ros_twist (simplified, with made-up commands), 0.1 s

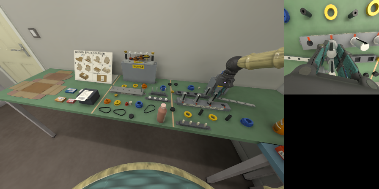R 647 -580 1000, 0 0 -100, 56 83 0, 27. Base. Camera 135 -6 1455, 76 -4 -65, -5 -100 0

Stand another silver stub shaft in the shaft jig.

twist: {linear: {x: 0.001, y: 0.001, z: -0.032}, angular: {x: 0.00, y: 0.00, z: 0.00}}
gripper: {position: 0.022}
cmd_vel: {linear: {x: 0.000, y: 0.000}, angular: {z: 0.00}}
